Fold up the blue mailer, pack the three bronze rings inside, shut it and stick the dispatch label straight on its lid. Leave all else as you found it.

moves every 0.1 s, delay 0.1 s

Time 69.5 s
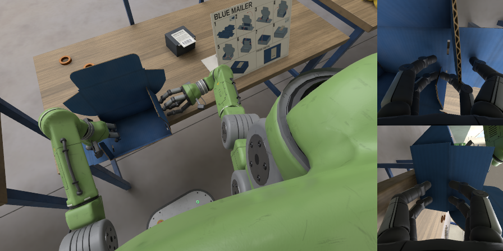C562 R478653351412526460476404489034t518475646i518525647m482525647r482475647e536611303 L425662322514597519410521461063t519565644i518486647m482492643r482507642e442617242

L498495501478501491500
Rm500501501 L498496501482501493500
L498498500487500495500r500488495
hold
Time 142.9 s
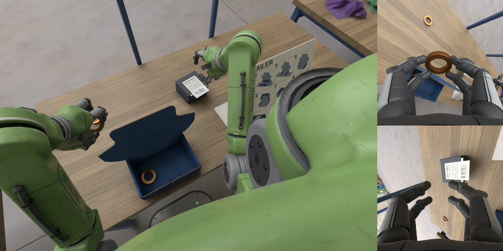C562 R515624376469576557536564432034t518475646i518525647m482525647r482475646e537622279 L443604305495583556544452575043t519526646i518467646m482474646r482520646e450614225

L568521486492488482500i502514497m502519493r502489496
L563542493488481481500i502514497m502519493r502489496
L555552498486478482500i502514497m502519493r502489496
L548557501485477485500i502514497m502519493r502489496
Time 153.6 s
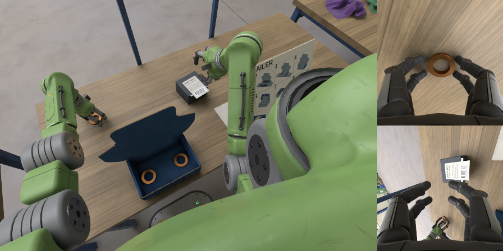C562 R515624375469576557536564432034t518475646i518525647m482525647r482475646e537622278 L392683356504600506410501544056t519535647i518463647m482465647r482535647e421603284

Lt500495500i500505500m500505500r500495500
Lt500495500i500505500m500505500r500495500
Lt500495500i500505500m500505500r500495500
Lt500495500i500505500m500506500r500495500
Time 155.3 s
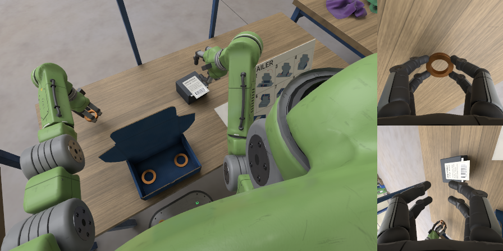C562 R515624375469577557536564432034t518475646i518525647m482525647r482475646e538622277 L392671352501600503409500542040t519527646i518471646m482472646r482527646e423602281

L512478436484493515500
L513476436487494516500
L513475436490495516500
L513475436493497514500
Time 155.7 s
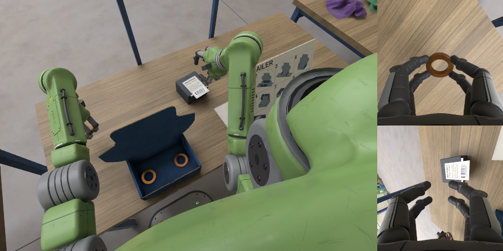C562 R515624375469577557536564432034t518475646i518525647m482525647r482475646e537622278 L397661324479596482407486534039t519527646i518471646m482472646r482527646e436608262

L513478436494499511500
L515484436495502506500e521507446
L519492436496506499500e519508444
L527501437497511492500e519508441
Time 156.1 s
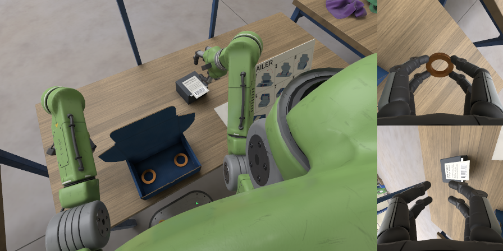C562 R515624376469577557536564432034t518475646i518525647m482525647r482475646e537622278 L403654298469593479410479538039t519527646i518471646m482472646r482527646e445611239

L536507440498515486500e519506441
Re500501501 L546511449499519482500e519506445
L554511461500522479500e516500452
Re500498499 L559508479501524480500e509499467
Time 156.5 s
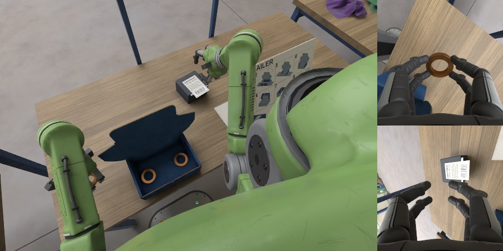C562 R515623376469576557536564432034t518475646i518525647m482525647r482475646e537621279 L418656280483597484418495557039t519527646i518471646m482472646r482527646e451612221

L561504499501524482500e501497484
L562501516501524486500e494497502
Re500502500 L562499529501522490500
L561498534502518494500
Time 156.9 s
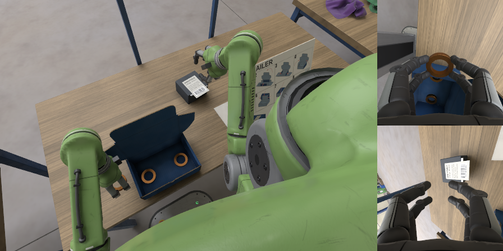C562 R515624376470576557536564433034t518475646i518525647m482525647r482475646e537621279 L446658283500599489445510583039t519527646i518471646m482472646r482527646e451612215

L560497532504513496500
L560500528507506496500
L561507526511499495500
L549519520511497495500
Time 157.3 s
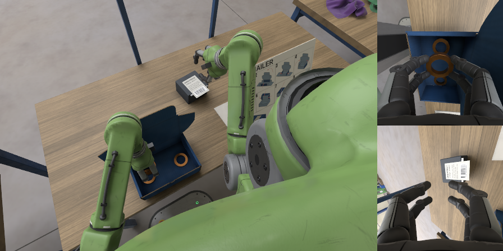C562 R515623376470577557536564432034t518475646i518525647m482525647r482475646e537621278 L470658295504600497454505589039t519527646i518471646m482472646r482527646e451615224

L526532510507498497500
L507540502
L501540499
L500534499
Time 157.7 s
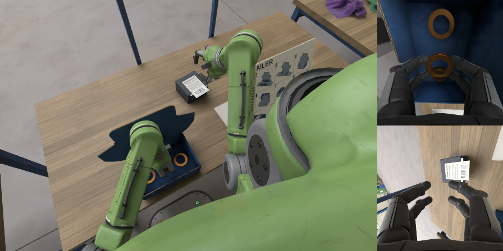C562 R515623376469577557536564432034t518475646i518525647m482525647r482475646e537621278 L477673298506600502453501588039t519527646i518471646m482472646r482527646e451623224

L500526499
L500517499
L500509499
L500504499
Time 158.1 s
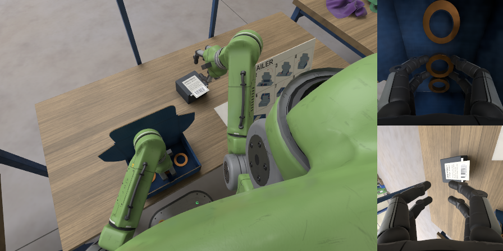C562 R515623376469577557536564432034t518475646i518525647m482525647r482475646e537621278 L477681298506600503453501588039t519527646i518471646m482472646r482527646e451626223

hold
hold
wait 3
L499498498
hold
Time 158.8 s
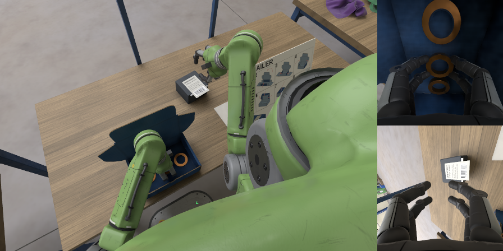C562 R515623376469576557536564432034t518475646i518525647m482525647r482475646e537621278 L477681298506600503453501588039t519527646i518471646m482472646r482527646e451626222

hold
hold
R497484515497498497500t500502500i500496499m500496499r500503500 Lt499493498i501510498m501511498r501490498
R495469526495497495500t500505498i500491497m500491497r500508498 Lt500499500i500501500m500501500r500499500
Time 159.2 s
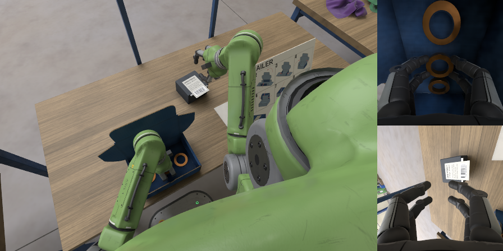C562 R514622378470578555537563432033t518475646i518524647m482525647r482475646e537620282 L477681298506600503453500588040t519527646i518471646m482472646r482527646e451626223

R498461508498499498500t500501500i500497499m500497499r500502500 L500499500t500501500i500499500m500499500r500501500
R503468479504502503500i500503501m500502501r500499501 Lt500501500i500499500m500499500r500501500
R504479474 L500498498t500502500i500498500m500499500r500502500
R503490485 L500495496501500500500t500502500i500498500m500498500r500502500
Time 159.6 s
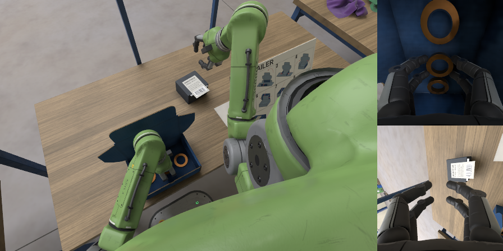C563 R514610376470577556537564432029t518477646i518522646m482522646r482478647e537613286 L477681297506600503453501588044t519529647i518469647m482469647r482529647e451626221

Rr500499500 L500483498t500509500i500492500m500492500r500509500
Rm500501500 L500470501t500512500i500489500m500489500r500512500
L500454502t499510500i500491500
L500444499501500500500
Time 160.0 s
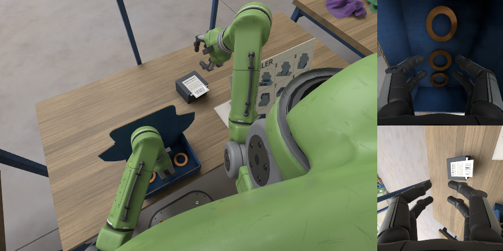C562 R515609376470577556537564433032t518476646i518524647m482523647r482476647e537614285 L477672298507600504453500588062t519539647i518461647m482462647r482538647e451624223

L499437493506500499500
L499434487513500497500
L498428488517499495500e493489477
L496424493519497492500
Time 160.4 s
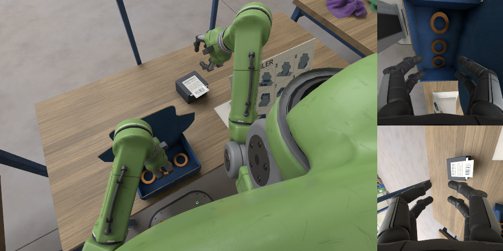C562 R515609375470577556537564433032t518476646i518524647m482524647r482476647e537614284 L476647295509598516452490587068t518542647i518458647m482459647r482542647e450616219

L494425502520495489500
L493429509520494487500
L489435520519493486500
L484442529518492486500
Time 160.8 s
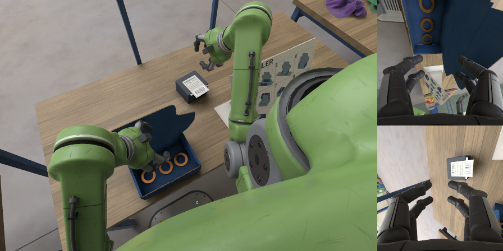C562 R515608376470577556537564433032t518476646i518524647m482524647r482476647e537613285 L474613299524585547442474577068t518542647i518458647m482458647r482542647e449612215

L476455542516491487500
L468469552512492489500
L461486559505494493500
L457499561499496496500
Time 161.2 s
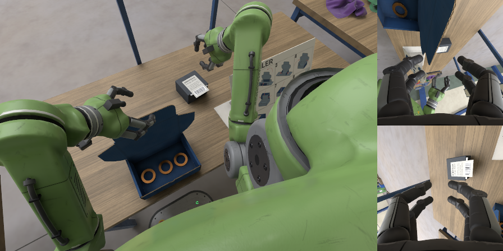C562 R515608376470577556537564433032t518476646i518524647m482524647r482476647e536614285 L462599320530573562430473566068t518542647i518458647m482458647r482542647e449609230

L456507559492498499500
L456510553487500501500
L455509542482503502500
L454506532480506502500
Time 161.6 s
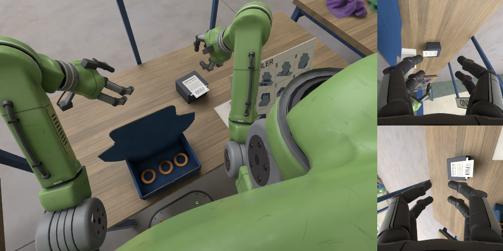C562 R515609375470577556537564433032t518476646i518524647m482524647r482476647e537613284 L444603341531582547431486571068t518542647i518458647m482458647r482542647e442597252

L450504522480508502500
L441505508482511500500e464463544
L433509498487513497500
L430519497498511494500e456487515
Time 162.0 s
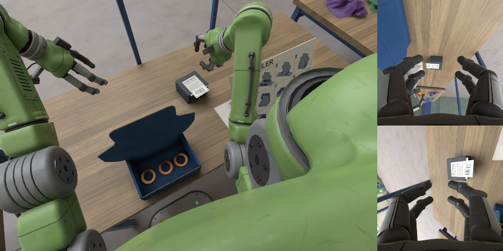C562 R515609375470577556537564433032t518476646i518524647m482524647r482476647e537614284 L421606346537591520443506582068t518542647i518458647m482458647r482542647e427581270

Re500499501 L431527497507508491500e457505505
L433528492511506491500
L443522488509505492500
L467512491506503496500
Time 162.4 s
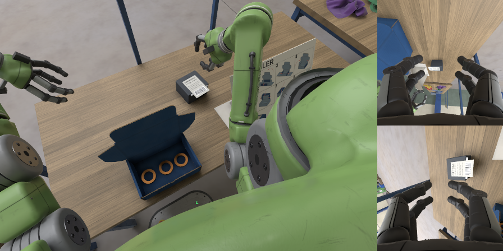C562 R515608375470577556537564433032t518476646i518524647m482524647r482476647e537613284 L395615344551582524452504588068t518542647i518458647m482458647r482542647e411582271

hold
L502501500
hold
hold
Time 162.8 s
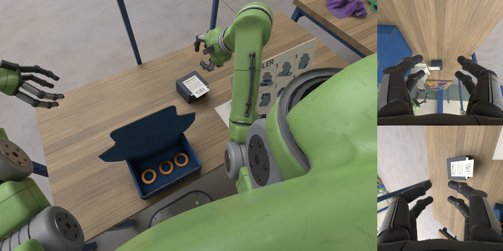C562 R515609375470577556537564433032t518476646i518524647m482524647r482476647e537613284 L392616344552581525453502588068t518542647i518458647m482458647r482542647e408583271

hold
hold
R499499499
hold
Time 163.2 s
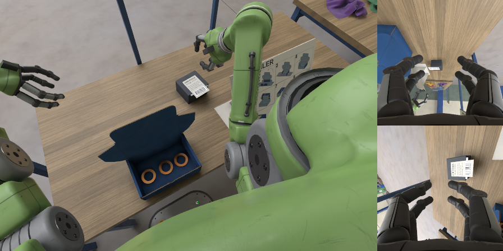C562 R515609375470577556537564433032t518476646i518524647m482524647r482476647e537613284 L392617344552582525453502588068t518542647i518458647m482458647r482542647e409583271

hold
hold
B496499500
B486498500
